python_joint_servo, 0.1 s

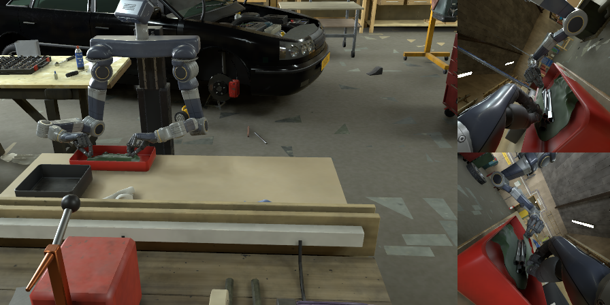R joints 65 17 -36 89 87 -107 -103, 408 -204 876, 37 54 -76, -11 83 54, 0, tips 15 41 125, 22 53 126, 6 49 126, -10 43 56, -22 42 51. L joints 70 9 -79 103 77 -72 -91, 406 -7 879, 37 -55 -75, 12 83 -55, 0, tips 15 -42 125, 26 -48 125, 7 -51 126, -10 -43 56, -22 -42 51. Torso joints 559. Base. Camera 2220 527 1744, -90 -5 -43, -5 100 -1
right.servo_j([1.128, 0.305, -0.627, 1.560, 1.526, -1.866, -1.798])
right.gripper.move(0.000)
right.move_thumb(0.015, 0.041, 0.125)
right.move_index(0.022, 0.053, 0.126)
right.move_middle(0.006, 0.049, 0.126)
right.move_ring(-0.010, 0.043, 0.056)
right.move_little(-0.022, 0.042, 0.051)
left.servo_j([1.226, 0.165, -1.376, 1.803, 1.344, -1.255, -1.581])
left.gripper.move(0.000)
left.move_thumb(0.015, -0.042, 0.125)
left.move_index(0.026, -0.048, 0.125)
left.move_middle(0.007, -0.051, 0.126)
left.move_ring(-0.010, -0.043, 0.056)
left.move_little(-0.022, -0.042, 0.051)
torso.move(0.559)
base.move(0.000, 0.000, 0.000)

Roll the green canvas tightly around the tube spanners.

right.servo_j([1.128, 0.305, -0.627, 1.560, 1.525, -1.867, -1.798])
right.move_thumb(0.019, 0.069, 0.113)
right.move_index(0.020, 0.039, 0.120)
right.move_middle(0.005, 0.035, 0.118)
right.move_little(-0.021, 0.041, 0.052)
left.servo_j([1.224, 0.167, -1.375, 1.803, 1.343, -1.254, -1.578])
left.move_thumb(0.018, -0.070, 0.113)
left.move_index(0.019, -0.035, 0.118)
left.move_middle(0.005, -0.037, 0.119)
left.move_ring(-0.011, -0.043, 0.056)
left.move_little(-0.021, -0.041, 0.051)
